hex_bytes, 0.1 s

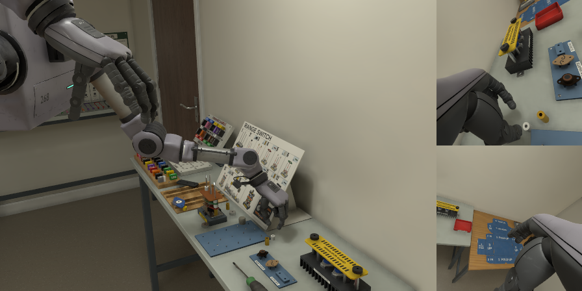R -163 153 599, 0 100 0, 99 0 -11, 96, tips 15 -12 123, 26 105 124, 5 106 125, -16 106 122, -40 102 103. L 154 697 1192, 3 100 -2, -82 4 57, 14, tips 15 -26 124, 22 -66 125, 5 -44 74, -11 -40 66, -27 -38 59. Base. Camera 752, -1 33 94, 100 4 0

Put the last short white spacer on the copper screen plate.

8008008008008008000008008008008008008008008008008008008008008008008008008008057E783ADCA800800800800800800800800800800800800800800800800800800
